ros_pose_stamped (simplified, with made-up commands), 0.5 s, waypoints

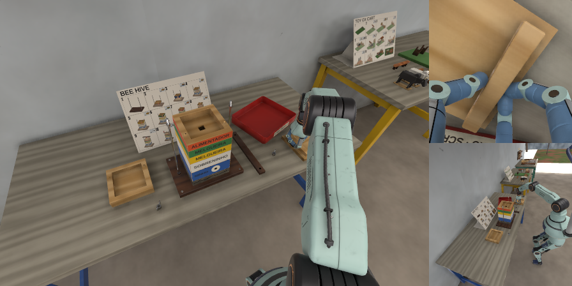R 400 -538 773, -2 -8 -100, 15 98 -9, 17, tips 0 -25 147, 7 10 142, -6 10 142. Base. Camera 40 167 1521, 57 -37 -74, -54 -84 0
pose: {position: {x: 0.3998, y: -0.5383, z: 0.7729}, orientation: {x: -0.076, y: -0.996, z: 0.043, w: 0.004}}
gripper: {position: 0.0170}
thumb: {thumb_x: 0.0000, thumb_y: -0.0252, thumb_z: 0.1472}
index: {index_x: 0.0071, index_y: 0.0101, index_z: 0.1417}
middle: {middle_x: -0.0062, middle_y: 0.0102, middle_z: 0.1418}
base: {forward: 0.0000, left: 0.0000, turn_left: 0.000}

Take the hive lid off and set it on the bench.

pose: {position: {x: 0.3997, y: -0.5383, z: 0.7726}, orientation: {x: -0.076, y: -0.996, z: 0.044, w: 0.005}}
gripper: {position: 0.0471}
thumb: {thumb_x: 0.0000, thumb_y: -0.0332, thumb_z: 0.1467}
index: {index_x: 0.0269, index_y: 0.0159, index_z: 0.1462}
middle: {middle_x: -0.0267, middle_y: 0.0162, middle_z: 0.1464}
base: {forward: 0.0001, left: 0.0000, turn_left: 0.000}
